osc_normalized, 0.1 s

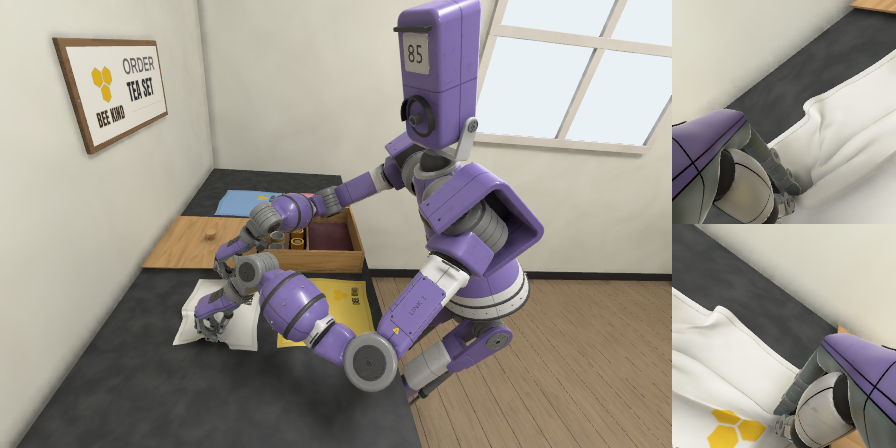R 595 -43 36, -2 0 -100, 100 0 -2, 0, tips 11 46 122, 16 57 126, 4 59 123, -12 54 122. L 588 142 33, -1 1 -100, -100 0 1, 0, tips 12 -43 122, 21 -52 126, 3 -55 124, -13 -48 122. Base. Camera 399 690 648, -11 -87 -49, -99 7 10

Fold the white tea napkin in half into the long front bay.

[-0.007, -0.004, 0.026, 0.000, 0.000, 0.000, 1.00, 0.000, 0.000, 0.000, 0.000, 0.000, 0.000, 0.000, 0.000, 0.000, 0.000, 0.000, 0.000, 0.009, 0.004, 0.027, -0.003, -0.014, 0.000, 1.00, 0.000, 0.000, 0.000, 0.000, 0.000, 0.000, 0.000, 0.000, 0.000, 0.000, 0.000, 0.000, 0.000, 0.000, 0.000]
